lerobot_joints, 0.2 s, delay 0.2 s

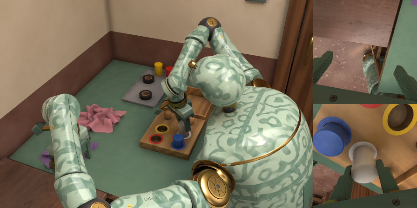R joints 145 31 -115 133 145 -94 58, 372 -154 78, -12 -20 -97, 86 -50 0, 40. L joints 146 59 -100 103 164 -135 96, 502 317 224, 0 0 -100, 0 -100 0, 110. Torso joints 139. Base. Camera -40 808 955, 39 -70 -59, -88 -47 -3
{"right_j1.pos": 144.6, "right_j2.pos": 31.3, "right_j3.pos": -115.0, "right_j4.pos": 133.4, "right_j5.pos": 144.9, "right_j6.pos": -94.1, "right_j7.pos": 57.8, "right_grip.pos": 36, "left_j1.pos": 146.2, "left_j2.pos": 58.8, "left_j3.pos": -100.4, "left_j4.pos": 102.8, "left_j5.pos": 163.8, "left_j6.pos": -135.0, "left_j7.pos": 96.1, "left_grip.pos": 100, "t1.pos": 138.8, "forward.pos": 0.0, "left.pos": 0.0, "turn_left.pos": 0.0}

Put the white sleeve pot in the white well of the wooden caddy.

{"right_j1.pos": 143.0, "right_j2.pos": 31.1, "right_j3.pos": -115.7, "right_j4.pos": 134.1, "right_j5.pos": 142.3, "right_j6.pos": -93.0, "right_j7.pos": 58.4, "right_grip.pos": 27, "left_j1.pos": 146.2, "left_j2.pos": 58.8, "left_j3.pos": -100.4, "left_j4.pos": 102.8, "left_j5.pos": 163.8, "left_j6.pos": -135.0, "left_j7.pos": 96.1, "left_grip.pos": 100, "t1.pos": 138.8, "forward.pos": 0.0, "left.pos": 0.0, "turn_left.pos": 0.0}
